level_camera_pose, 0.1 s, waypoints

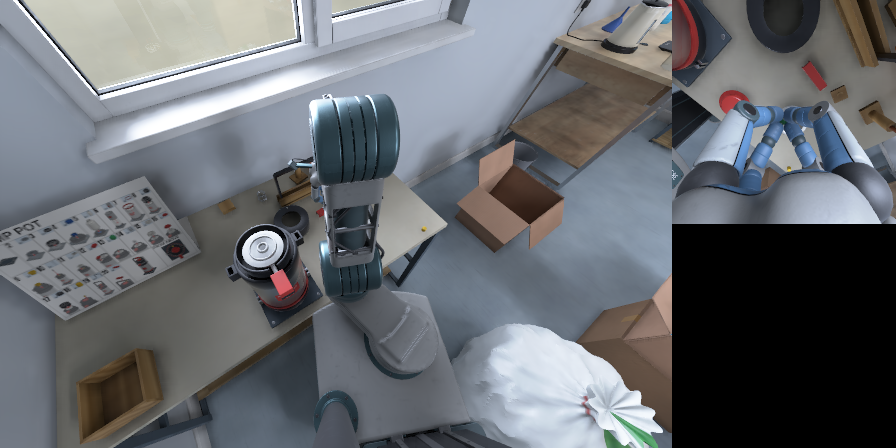R -23 598 483, 0 100 1, 76 0 64, 8, tips 0 -14 157, 12 0 157, 0 13 157, -15 0 157. Base. Camera 786, 0 84 54, 100 0 0
R494650371500600501576500564008t500500500i500500500m500500500r500500500 B500500500

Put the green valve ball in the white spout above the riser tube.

R490633364500600500576500565000t500506497i492500496m500491495r508500496 B500500501
